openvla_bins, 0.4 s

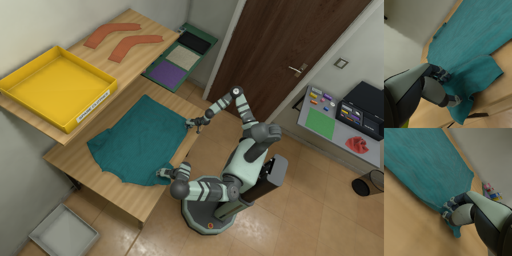R -30 -1 1690, -20 52 83, -86 -49 11, 0, tips 13 39 102, 20 47 104, 4 47 104, -10 44 102. L -182 308 1438, -24 50 83, 93 37 5, 48, tips 12 -9 104, 18 -70 106, 3 -70 106, -11 -69 102. Base. Camera 1429, 20 -51 -83

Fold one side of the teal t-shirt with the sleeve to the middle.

128 128 128 128 128 128 0 128 128 128 128 128 128 128 128 128 128 128 128 132 140 136 127 130 127 144 128 129 128 128 128 128 128 129 128 128 126 128 128 128 128
